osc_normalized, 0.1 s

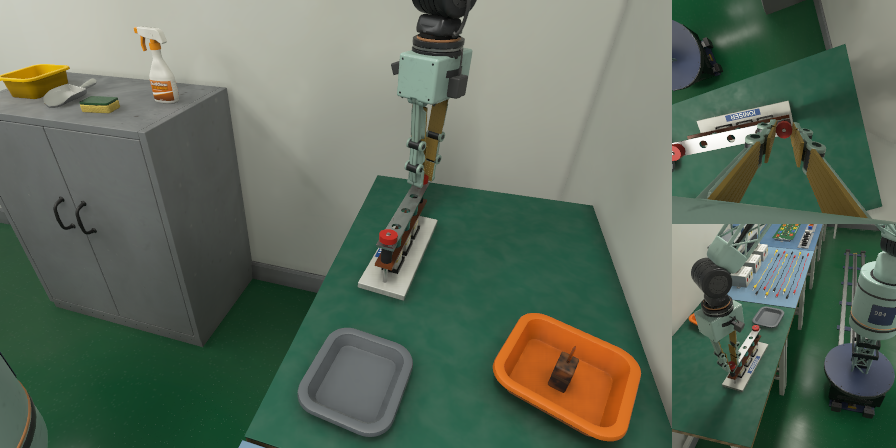R 701 -598 138, 0 0 -100, 89 -45 0, 29. Base. Camera -114 -667 543, 79 25 -56, 30 -95 0

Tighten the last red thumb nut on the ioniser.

[0.000, 0.000, 0.000, 0.001, 0.001, -0.246, 1.00, 0.000, 0.000, 0.000]
